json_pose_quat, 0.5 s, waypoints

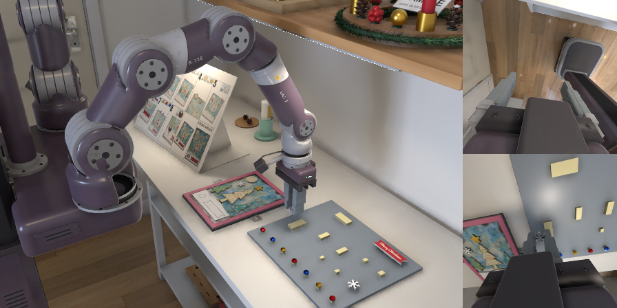R 485 -216 834, 0 0 -100, 0 -100 0, 21. L 110 448 901, 0 -1 -100, 0 -100 1, 94. Base. Camera -91 -960 1495, 42 77 -48, 87 -49 -3
{"right": {"position": [0.485, -0.216, 0.834], "rotation": [0.001, 1.000, -0.001, 0.002], "gripper": 0.021}, "left": {"position": [0.110, 0.448, 0.901], "rotation": [0.004, 1.000, 0.000, 0.000], "gripper": 0.094}, "base": [0.000, 0.000, 0.000]}

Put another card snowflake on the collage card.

{"right": {"position": [0.500, -0.111, 0.829], "rotation": [-0.002, 1.000, 0.004, 0.001], "gripper": 0.000}, "left": {"rotation": [0.005, 1.000, 0.000, 0.000]}}
